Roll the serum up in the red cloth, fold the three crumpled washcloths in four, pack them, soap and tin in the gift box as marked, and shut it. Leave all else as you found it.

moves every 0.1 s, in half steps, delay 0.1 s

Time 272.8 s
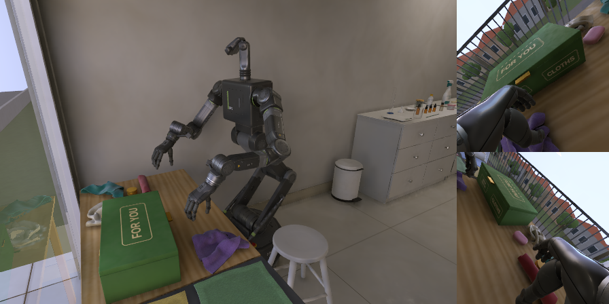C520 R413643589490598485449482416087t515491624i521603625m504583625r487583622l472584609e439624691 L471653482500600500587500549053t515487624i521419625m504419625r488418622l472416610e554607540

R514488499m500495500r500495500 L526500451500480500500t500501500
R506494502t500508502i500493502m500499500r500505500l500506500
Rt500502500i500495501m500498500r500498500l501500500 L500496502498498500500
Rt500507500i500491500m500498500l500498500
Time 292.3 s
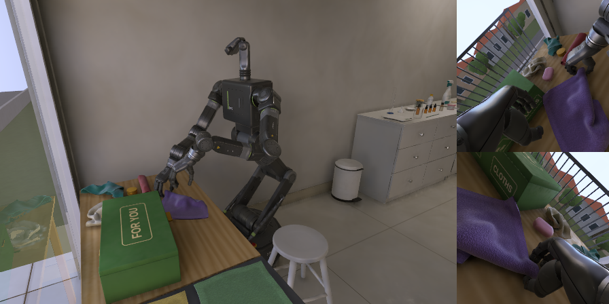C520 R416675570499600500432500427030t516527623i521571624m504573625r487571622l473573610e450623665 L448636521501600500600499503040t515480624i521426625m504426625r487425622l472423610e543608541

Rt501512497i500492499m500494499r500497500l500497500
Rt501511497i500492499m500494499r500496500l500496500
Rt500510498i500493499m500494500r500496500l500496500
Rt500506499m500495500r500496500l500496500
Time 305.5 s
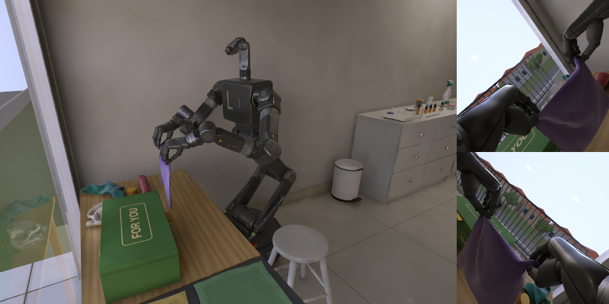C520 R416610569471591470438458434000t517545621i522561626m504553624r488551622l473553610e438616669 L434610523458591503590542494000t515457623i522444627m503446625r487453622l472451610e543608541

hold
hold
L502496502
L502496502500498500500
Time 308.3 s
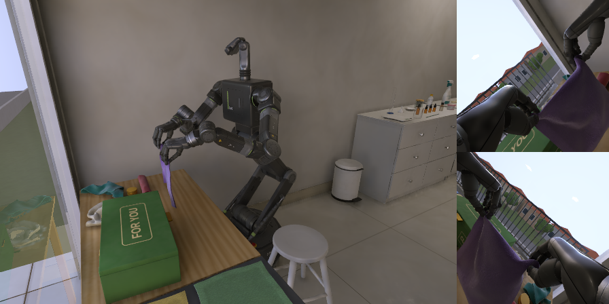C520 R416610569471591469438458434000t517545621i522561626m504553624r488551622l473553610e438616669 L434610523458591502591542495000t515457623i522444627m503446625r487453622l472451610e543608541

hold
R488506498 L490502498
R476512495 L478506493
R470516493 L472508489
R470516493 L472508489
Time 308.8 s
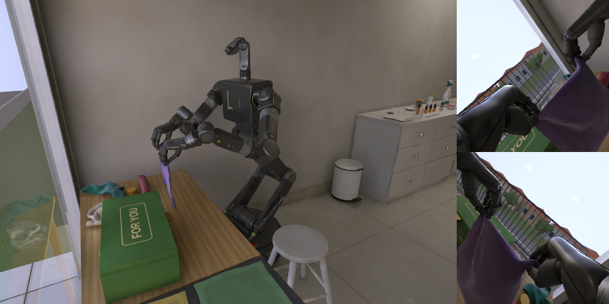C520 R413612568471591469438458434000t517545621i522561626m504553624r488551622l473553610e437615669 L431611522458591503591542495000t515457623i522444627m503446625r487453622l472451610e539607541

R472516495 L474506489
R472516495e490494504 L474506489
R472516495 L474506491
R476516495 L478508491
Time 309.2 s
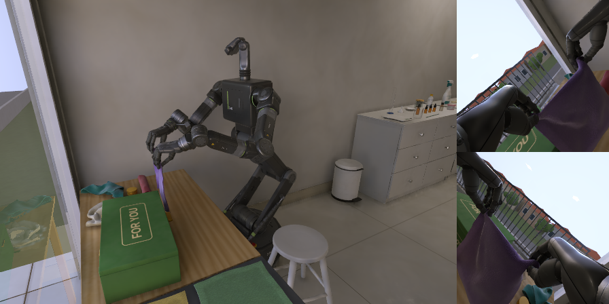C520 R406616566471591469438458434000t517545621i522561626m504553624r488551622l473553610e436614670 L425613519458591503591542495000t515457623i522444627m503446625r487453622l472451610e533606542

R494516502502500498500 L496510498498500498500
R514518507504500496500 L514516505498500494500
R524518511504500496500 L524518511500500492500
R525518513504500496500 L527518513500500492500
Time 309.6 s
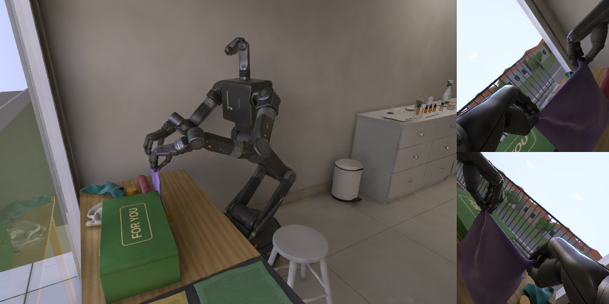C520 R406620566473592471437460433000t517545621i522561626m504553624r488551622l473553610e437616670 L425616519460592502592540495000t515457623i522444627m503446625r487453622l472451610e534607542

R525518515506500496500 L529518513500500494500
R527518515506500496500 L529518513500500494500
R531518513504500496500 L531516513500500494500
R531520513504500496500 L531518513500500494500
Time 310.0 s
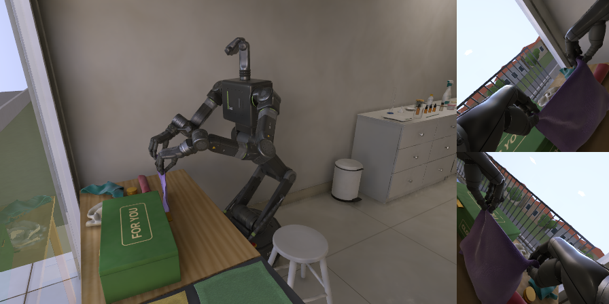C520 R412625568476594475436465432000t517545621i522561626m504553624r488551622l473553610e439618671 L431621521465594502593535495000t515457623i522444627m503446625r487453622l472451610e539609542

R529518515504500496500 L531518513500500494500
R529520515504500496500 L531520515500500494500
R529520515504500496500 L531518515498500494500
R529520515506500496500 L531518513498500494500t504474487
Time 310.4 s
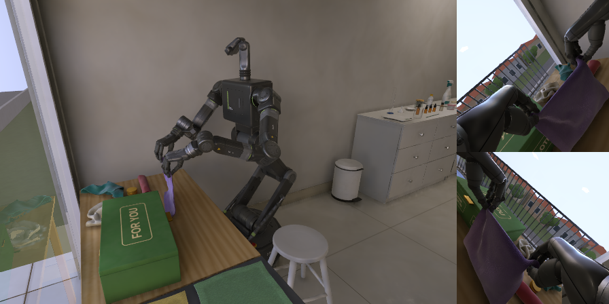C520 R417629570478595477435468431000t517545621i522561626m504553624r488551622l473553610e441621672 L436625523468595502595532495000t515457623i522444627m503446625r487453622l472451610e544610543

R529520513506500496500 L531522513500500492500
R529522513506500496500e508506506 L531524513500500492500
R529526515506500496500 L531526513500500492500
R527526515504500496500 L529524513500500492500
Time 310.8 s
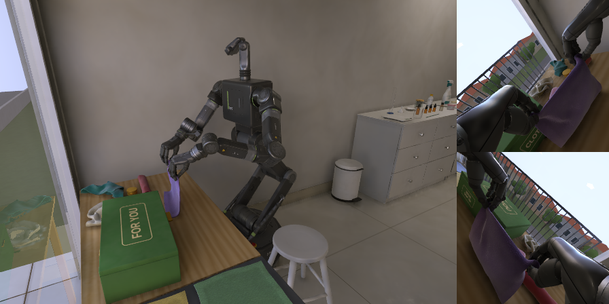C520 R425634573481596481434473430000t517545621i522561626m504553624r488551622l473553610e445623674 L443631526473596501596527494000t515457623i522444627m503446625r487453622l472451610e551612543

R527524513504500494500 L529524513500500492500
R529524513506500494500 L531526513500500492500
R529524513506500496500 L531526513500500494500
R529524515506500496500 L529524513500500494500
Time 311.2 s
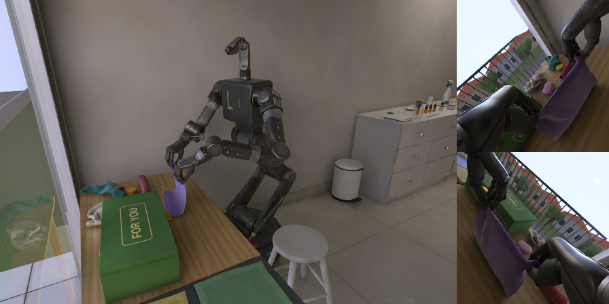C520 R431640576485598485433479429000t517545622i522561626m504553624r488551622l473553610e448626675 L450637529479598501598521494000t515457623i522444627m503446625r487453622l472451610e557613544

R529524515506500494500 L529524513500500492500
R527524513504500494500 L529524513498500492500
R527526513504500496500 L531526513498500492500
R527522513504500496500 L528524511500500492500
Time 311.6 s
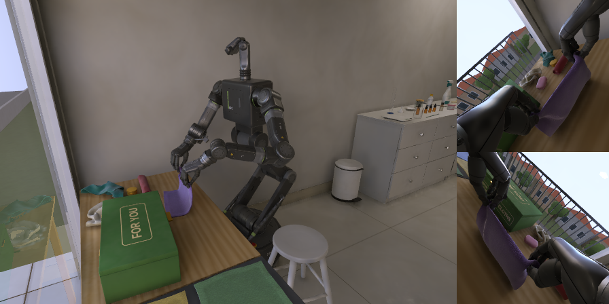C520 R437646578489599488432484428000t517545622i522561626m504553624r488551622l473553610e451628677 L456643531483599501598517494000t515457623i522444627m503446625r487453622l472451610e562613545

R518512509 L518514507
hold
R498500502502500500500
hold
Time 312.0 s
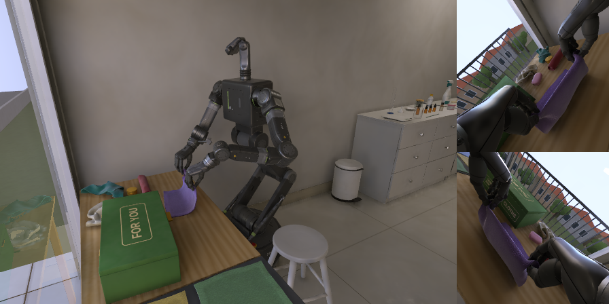C520 R440649579490599490432486428000t517545622i522561626m504553624r488551622l473553610e452629677 L459645532486599501599514494000t515457623i522444627m503446625r487453622l472451610e563613545

hold
hold
R512500508 L518500507
R527502515 L535502515
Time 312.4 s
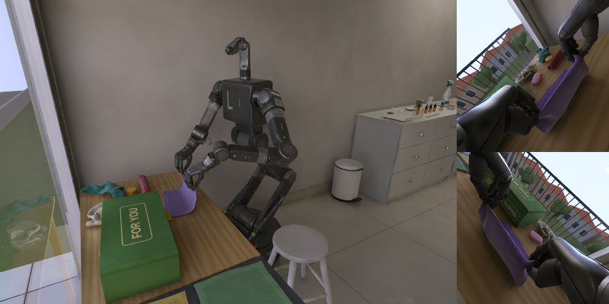C520 R441649580490599491432486428000t517545622i522561626m504553624r488551622l473553610e453630677 L460646533486599501599514494000t515457623i522444627m503446625r487453622l472451610e565613546

R535504517e510510512 L543504518
R537506517e508508512 L543504516
R533506517 L543506516
R533506517 L543504516
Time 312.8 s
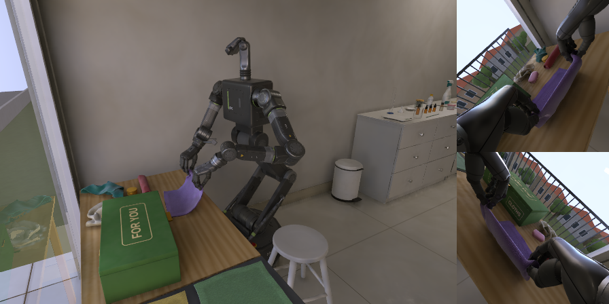C520 R448650583490599490432486428000t517545622i522561626m504553624r488551622l473553610e455631679 L469647536486599501599514494000t515457623i522444627m503446625r487453622l472451610e574611547

R533506517 L543506518
R531506515 L537506515
R510506506 L516506505
R490506496 L492504496
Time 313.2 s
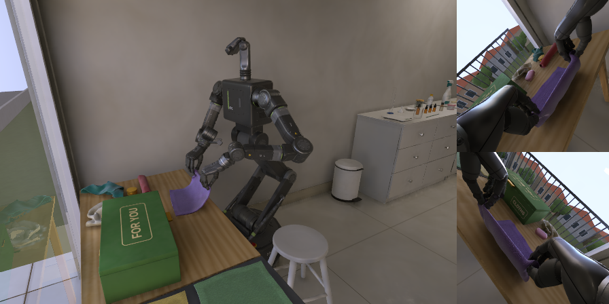C520 R454652585490599490432486428000t517545622i522561626m504553624r488551622l473553610e458633681 L476649539486599501599514494000t515457623i522444627m503446625r487453622l472451610e582609548

R476508493 L478506493
R474508493 L478506491
L486502495
R492498500
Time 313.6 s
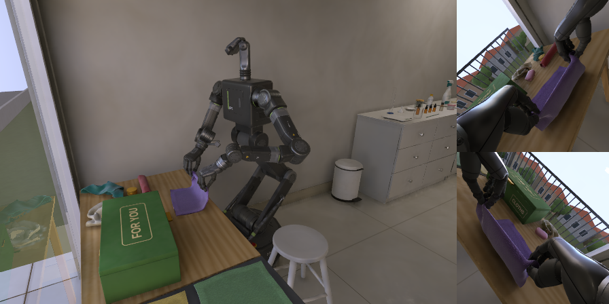C520 R450654584490599491432486428000t517545622i522561626m504553624r488551622l473553610e457633681 L472650538486599501599514494000t515457623i522444627m503446625r487453622l472451610e578611548

hold
hold
hold
R496500502 L496498498
R486500501498500500500 L482500495
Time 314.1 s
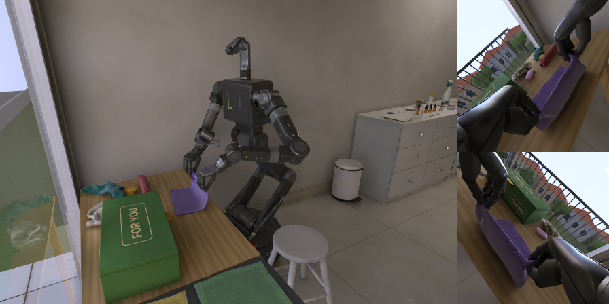C520 R450653584490599490432486428000t517545622i522561626m504553624r488551622l473553610e457633681 L472650538486599501599514494000t515457623i522444627m503446625r487453622l472451610e578611548

R474502497498500502500 L468502491498500502500
R468502495498500502500 L460504490500500504500
R468500497498500502500 L460504490500500504500
R468500497496500502500 L460502490
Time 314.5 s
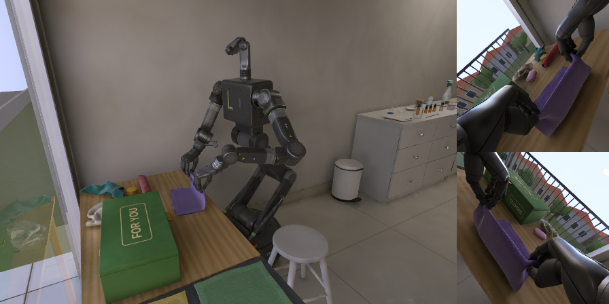C520 R446654583489599489432485428000t517545622i522561626m504553624r488551622l473553610e455632681 L465651536484599501599516494000t515457623i522444627m503446625r487453622l472451610e571614548

R468502495 L460504490498500502500
R468506493498500502500 L461508488500500504500
R468510491498500504500 L463512487500500504500
R466512491e484492501 L465514487
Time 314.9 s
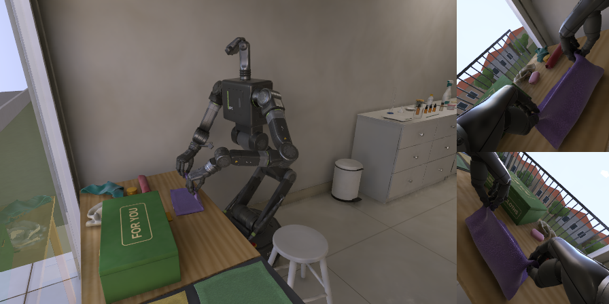C520 R439655581488598488432483428000t517545622i522561626m504553624r488551622l473553610e453631681 L457653533482598502598518494000t515457623i522444627m503446625r487453622l472451610e563616548

R466512491496500502500 L465514485498500504500
R466512491496500502500 L463514487
R468514491496500502500 L465514487500500504500
R472516491496500502500 L472516489500498504500
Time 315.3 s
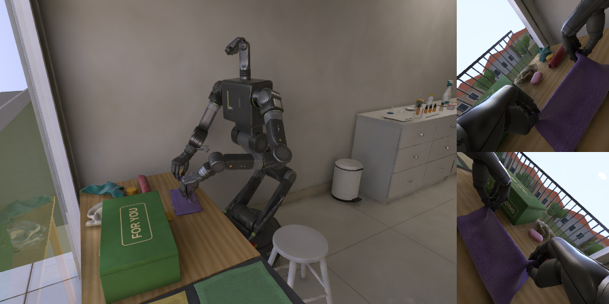C520 R433658578486598486433480429000t517545622i522561626m504553624r488551622l473553610e451630681 L449657530480598501598520494000t515457623i522444627m503446625r487453622l472451610e555618549

R476518493496500504500 L476520489498498506500
R478518495496500504500 L478522491498500506500
R476518495496500504500 L478522493
R476518495496500504500 L480522493500500504500
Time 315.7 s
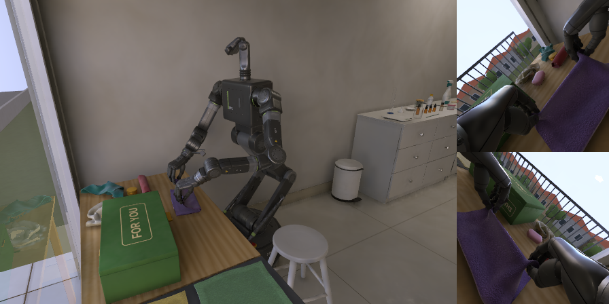C520 R428663576484597483433477429000t517545622i522561626m504553624r488551622l473553610e451630681 L444662528477597501597523494000t515457623i522444627m503446625r487453622l472451610e550620551

R478518495i498479492 L480524493500500506500
R482518497498500502500 L486522495
R486518499r500499500 L490518496
R490518500t502522489l500499500 L494516498
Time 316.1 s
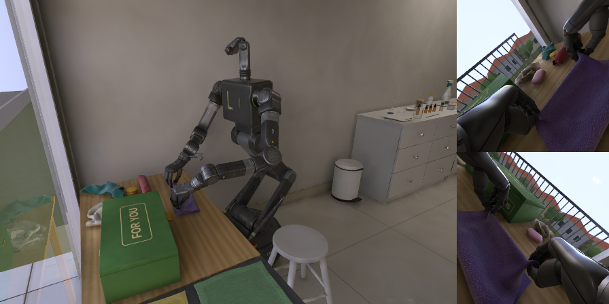C520 R424667575482597482434475429000t517545622i520561626m504553624r488551622l473553610e451630680 L440667527474597502596526494000t515457623i522444627m503446625r487453622l472451610e546621553

R490518500 L494516498
R490518500 L492516498
R492516500m501494497 L492516498
R494510500 L498510498
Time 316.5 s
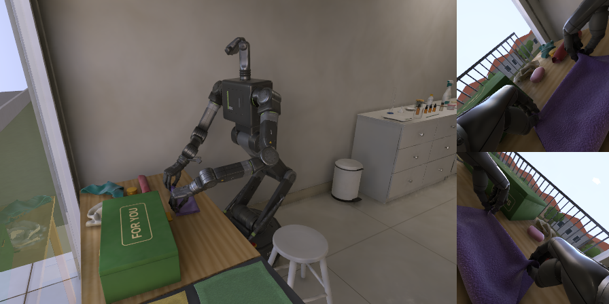C520 R422671574482597482434474429000t516545622i520561626m504553624r488550622l473552610e451630680 L438671526474597502596526494000t515457623i522444627m503446625r487453622l472451610e543621554

hold
hold
hold
Rt502520491i500480493m500495498l500501500 Lt503477489i497520492m501507497r500499500l500499500
Rt500509496i500486495m500498499r500503500l499503500 L500496500t502488495i498512495m501503498r500495500l500496500
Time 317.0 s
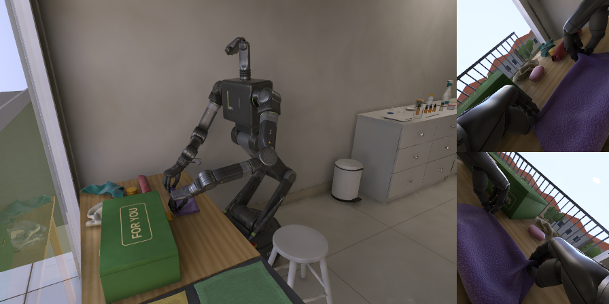C520 R422672574482597482434474430000t517545622i521561626m504553624r488550622l473552610e452630680 L438672526474597502596526494000t515457623i522444627m503446625r487453622l472451610e543622554

Rt499496501i500493498m500502500r500506500l500505500 Lt501502500i499502498m501498500r500494499l500493500
Rt498492503i499496499m500503501r500507500l500505500 Lt501507501i501498499m501497500r500494499l500491500
Rt497491503i499495499m500504501l500505500 Lt500508502i500501498m501497501r500493500
Rt498493502m500503501r500502500 Lt499507502l500496500
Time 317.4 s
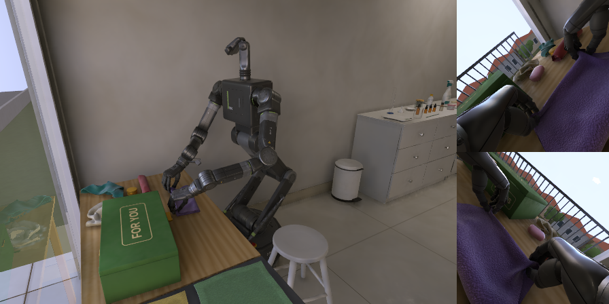C520 R422672574482597482434474430005t516538625i521558626m504556625r488557622l473558610e452630680 L438672525474597502596526494004t516462624i521442626m504443625r487446621l473442610e542621554

R500496502t499494500i499500499m500504500r500503500l500504500 Lt499507501i500499498m500497500r500494501l500496500
Rt500497500 Lt499506501i500498500
R500496502t500499500i500502500 Lr500498500
Rt500501500i501502500 Lt499504500
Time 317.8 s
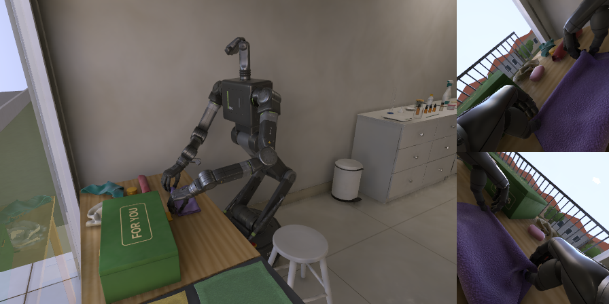C520 R421672574482597482434474430011t515533625i520558625m504560625r488560622l473562610e451630680 L438672525474597502596526494012t515468625i521441625m504441625r487440622l473439610e542621554

Rt500499499i501504500m500502500r500503500l500503500 L498496502t499506500i500497500m500497500r500497500l500497500
R500496500 Lr500497500
hold
Rt500499500
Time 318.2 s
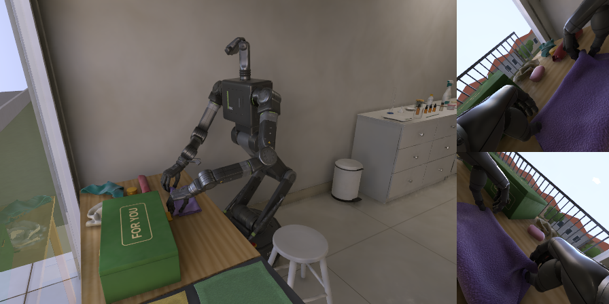C520 R421672574482597482434474429015t515532624i521562625m504562625r488563622l472565610e451629679 L438672525474597502596526494019t514472625i521438625m504438625r487437622l472436610e542621554

R500498502t500497500i500503500m500503500r500503500l500503500 Lt500503499i500497500m500497500r500497500l500497500
hold
R498496502
hold
Rt500497500i500503500m500503500r500503500l500503500 Lt501504500i500497500m500497500r500497500l500497500
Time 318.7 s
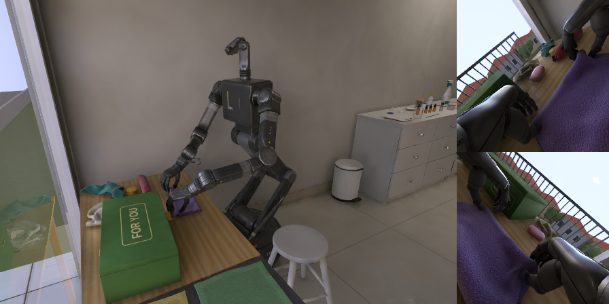C520 R421672574482597482434474429020t515529624i521565625m504565625r488565622l472567610e451629679 L438672525474597502596526494023t514474623i521435625m504435625r487435622l472433610e542621554

L500496502t501504501
Rr500502500
hold
R500492504500500498500t501497500i500502500m500502500r500502500l500502500 L500492500500500498500t500503500i500498500m500498500r500498500l500498500
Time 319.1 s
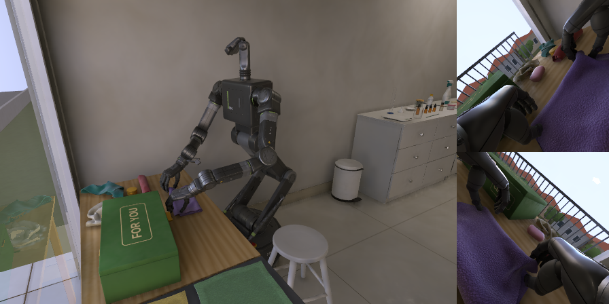C520 R421672574482597482434474429026t514527624i521568625m504567625r487568622l472570610e451629679 L438672525474597502596526494029t515476624i521433625m504432625r487432622l472430610e542621554

R498480504502500496500e486492501 L500480500500500496500t500503500
R496470504504500496500t500496500i500503500m500504500r500504500l500504500e482488497 L500470498498500494500t500505500i500496500m500497500r500497500l500496500
R498468506506500496500e484490497 L502468498498498492500t500501500
R500462510508498494500t500496500i500504500m500504500r500504500l500504500e482490499 L508460498500502490500t500501500i500496500m500496500r500496500l500496500
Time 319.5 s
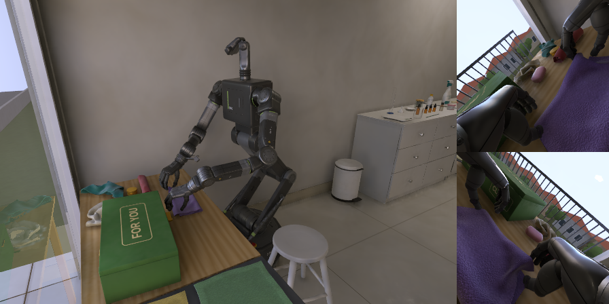C520 R421667575485598484433478429032t515523624i521570625m504571625r487571622l472573610e448628679 L438667524478598501597522494036t515480624i521429625m504430625r487429622l472427610e542619551

R505448516510496492500e474484499 L518448497499506486500
R509438522514494489500t500496500i500504500m500503500r500503500l500503500 L524436497497508482500t500502500i500497500m500496500r500496500l500496500
R509434522514492487500 L528434497497508482500
R509436522513492485500t500496500i500503500m500504500r500503500l500503500 L528436497499508482500t500503500i500497500m500497500r500497500l500496500
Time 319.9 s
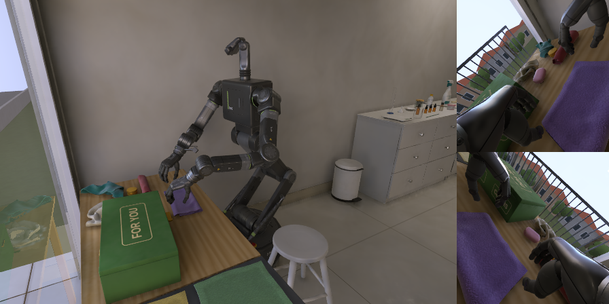C520 R422655578493599492435489425040t515520624i522575625m504574625r487575622l472577610e443624679 L443655523490599500599510489040t515481624i521426625m504425625r487425622l472423610e543614545

R507436520516492487500m500503500 L528436497499508480500
R507448516512494490500 L522446499499506484500
R504474510 Lm500499500
L502492502500500498500
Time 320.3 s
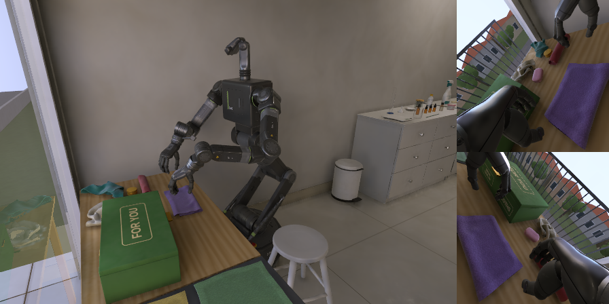C520 R424646582500600500438500422045t515517624i522576625m504577625r487577622l472579610e439620677 L448646523500600500599500485044t515483624i522424625m504424625r487423622l472420610e543608541

R500498502500500500500
hold
hold
R489526486500498500500t500503500i499498500m500497500r500497500l500499500 L479526523t500497500i499502500m500503500r500503500l500501500
R479554473500496500500t500504500m500499500r500495500l500495500 L458554542500498500500t500496500m500501500r500505500l500506500
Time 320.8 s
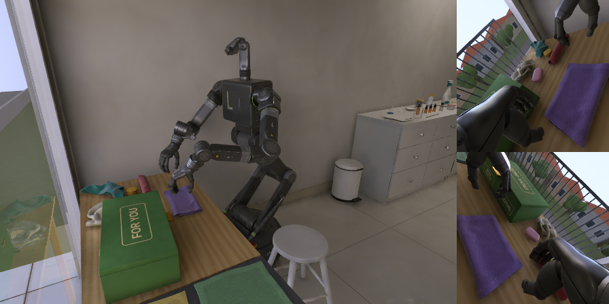C520 R424646581500600500438500422045t515517624i522576625m504577625r487577622l472579610e439620676 L447646523500600500599500486045t515483624i521424625m504423625r487423622l472420610e542609542

R473568467500496500500t501514498i499493499m500496499r500495500 L446568552500496500500t501486498i499507499m500503499r500505500
R473564467500496500500t500503500i500496500m500496500r500496500l500498500 L446564548t500497500i500504500m500504500r500504500l500502500
R475564467500494502500t500503500i500496500m500495500r500495500l500496500 L448566552498498500500t500497500i500504500r500506500l500504500
R479560469498494502500t500500501i500497500m500496500r500495500 L454560548498496500500t499500501i501503501m500504501
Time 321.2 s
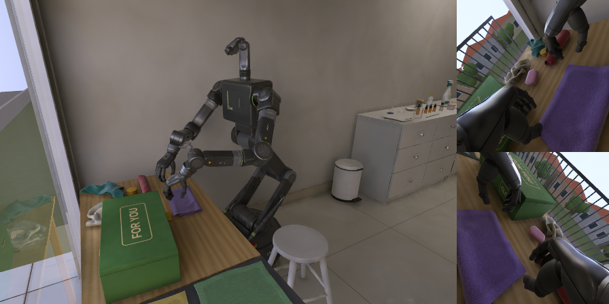C520 R419659575500600501440501420031t515526623i521571625m504573625r487572622l472574610e441620672 L437659532500600500599500488031t516474623i520429625m504426625r487428622l472426610e535614547

R487548480i500496500m500495500 L471546531i500504500m500504500
R496530494m500496500l500497500 L490530512t500497500i500504500m500505500l500503499
R500522502t500503500i500499500m500499500 L500520502t500495499m500502499
R502520502t501511497i500495499m500497499 L502520502t500499500m500502500
